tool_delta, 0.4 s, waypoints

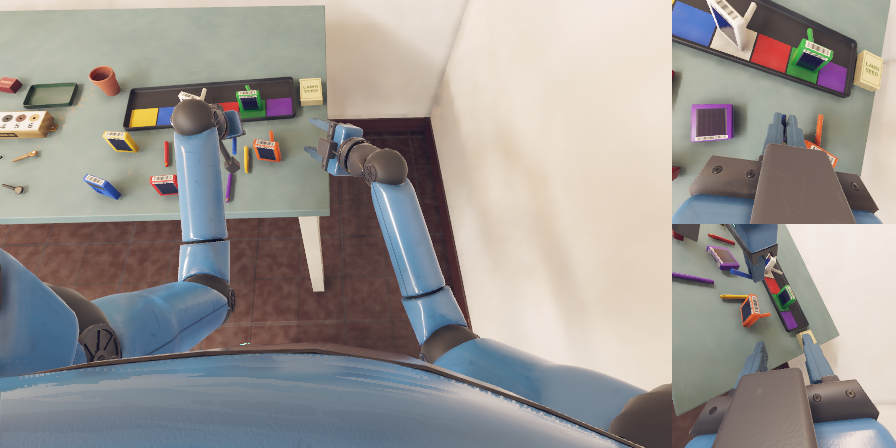R -46 594 515, -59 41 70, 21 -76 62, 51. L -249 655 582, 1 80 60, 97 -14 18, 9. Camera 733, 0 89 45, 100 0 0

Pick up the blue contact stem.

R499500500499500499470 L498585459473462473492
